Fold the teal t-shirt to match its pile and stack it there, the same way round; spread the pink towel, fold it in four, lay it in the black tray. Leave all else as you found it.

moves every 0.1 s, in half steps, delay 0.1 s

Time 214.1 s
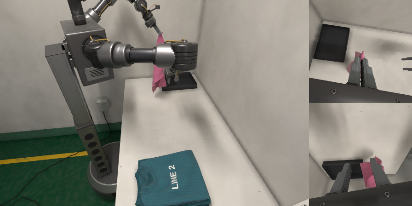C538 R527636487495591542404507473041e528557398 L509576550557582506504505400004e433511593

hold
hold
hold
hold
hold
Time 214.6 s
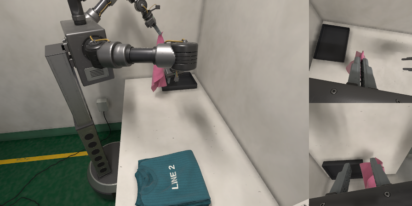C538 R527636487495591542404507473041e528557398 L509576550557582506504505400004e433511593

hold
hold
hold
hold
hold
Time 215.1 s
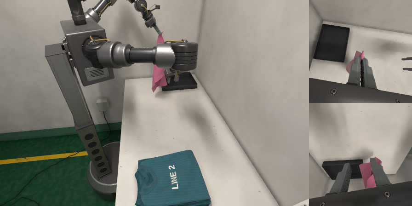C538 R527636487495591542404507473041e528557398 L509576550557582506504505400004e433511593

hold
hold
hold
hold
hold
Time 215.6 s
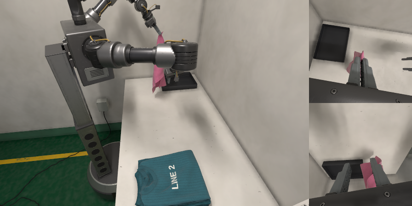C538 R527636487495591542404507473041e528557398 L509576550557582506504505400004e433511593

hold
hold
hold
B500500496
B500500484
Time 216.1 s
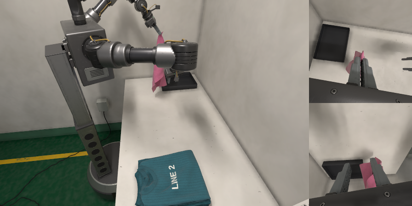C538 R527636487495591542404507474041e528557398 L509576549557582506504505400004e434511593

B500500467
R500500494 L500500494 B500500450
R501500492500502500500 L503498490 B500500438
R501500492 L503498490502502500500 B500500431
B500500429
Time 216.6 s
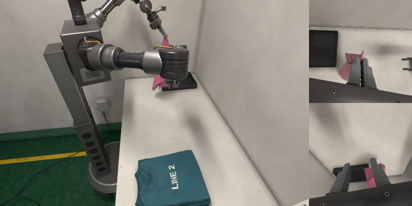C538 R527636462503591542401507492041e512557375 L521576527557582496486505401004e454511583

B500500432
B500500439
B500500451
B500500467
L500500504 B500500485
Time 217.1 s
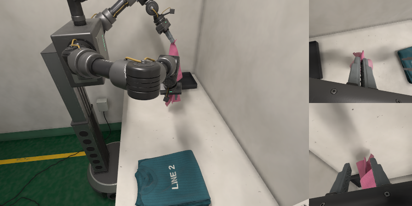C538 R521636435511591541401507512041e489557353 L528576500555582485466505406004e474511568

R502500506 L499500508
hold
hold
hold
hold
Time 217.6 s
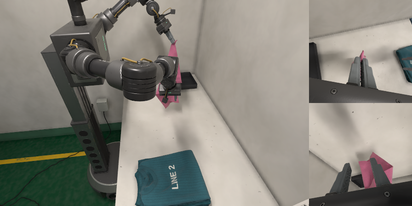C538 R521636436511591540401507512041e489557353 L528576501555582484466505406004e474511569

hold
hold
hold
hold
R500500506502500500500 L498500504500502500500
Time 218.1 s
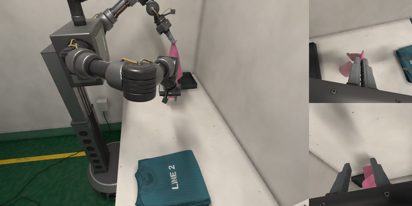C538 R521636435511591541401507512041e489557353 L528576500555582484466505406004e474511569

R499500508504498500500 L496500504500504500500
R501498514508498501500 L493500508500508500500
R502498522510496501503 L493498512500512500500
R502498532514496501500 L491498519500516500500
R499498540516494503504 L490500523500518500500
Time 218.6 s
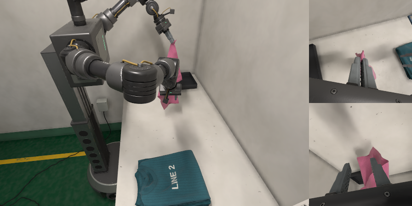C538 R522636439510588547401506510044e489559353 L527576502554582480459505409004e473512574

R501498544518494503500 L488500525500520500500
R503496544520494501500 L486500523500520500500
R503496542520494501500 L486500523500520500500
R501496540520494501504 L486500523500520500500
R501496542520494501500 L486498523500520500500
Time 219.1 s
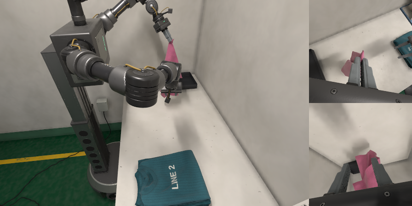C538 R522635450505579561400502506050e491564354 L524576508550582472444506417004e470516585

R501498542520494501500 L486498525500520502500
R501498542520494501500 L486500525498520502500
R503496542520492501504e509520513 L488500525498520500500
R501496542520492503500e507518513 L488500525500520500500
R503496542520494501500 L486498523500522500500
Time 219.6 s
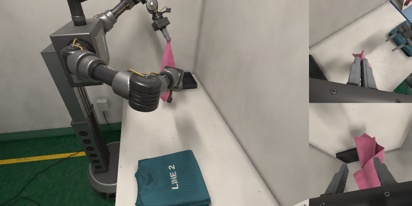C538 R523635461500568573400500500054e493569357 L521576514545582463431505428004e465520596

R501496542520494501500 L486498523500522500500
R501496540520494501505 L486500525500520500500
R501496542520494503500 L486500525500520500500
R501496542520494503500 L486500525500520500500
R503494540520494501500 L486498525500520500500
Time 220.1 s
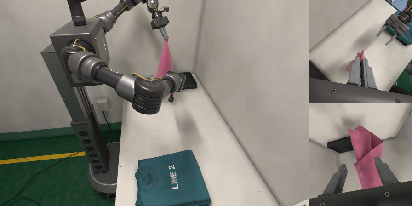C538 R523634471495555583400499494059e495577361 L518576520538582456420505441004e460524604

R501496540520494501504 L486498525500520502500
R501494540520494501500 L486500523500520502500
R501496540520494501500 L486500523500520500500
R503496540520494501500 L484500525500522500500
R503496540520494503504 L486498527500522500500
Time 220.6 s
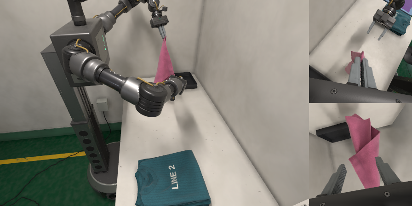C538 R524633481489540591401499489063e496584367 L514576526529582450411505455004e456527610

R501494540520494503500e510526531 L486498525500520500500e481502517
R501494540520494501500 L486500525500520500500
R501496538518494501500 L484500523500520500500
R502496536518494501503 L486500523500518500500
R502496532516496501500 L489500521500516500500
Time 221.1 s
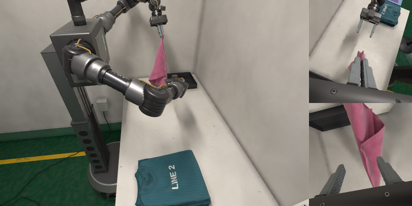C538 R525632491483525595401499483070e498591375 L511576533521582446404505471004e452529614

R500496526514496501500 L491500517500514500500
R501496518510498501500 L493500512502510500500
R501498512506498500500 L495498508502506500500
hold
L498498500500502500500
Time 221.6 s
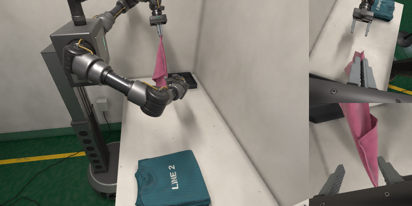C538 R525631495481518597402500480070e499595379 L510576536516582445403505478004e450529615

hold
hold
hold
hold
hold
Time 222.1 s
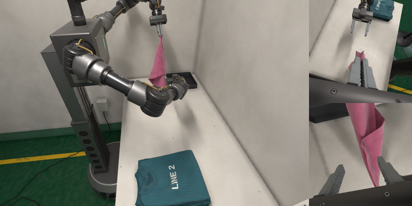C538 R525631495481518597402500480070e499595379 L510575536516582445402505479004e450529615

hold
hold
hold
hold
hold
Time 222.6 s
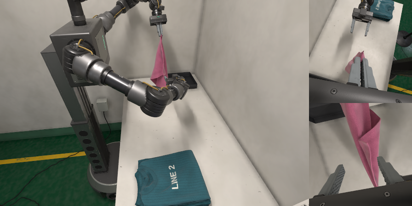C538 R525631495481518597402500480070e499595379 L510575536516582445402505479004e451529615

hold
hold
hold
hold
hold
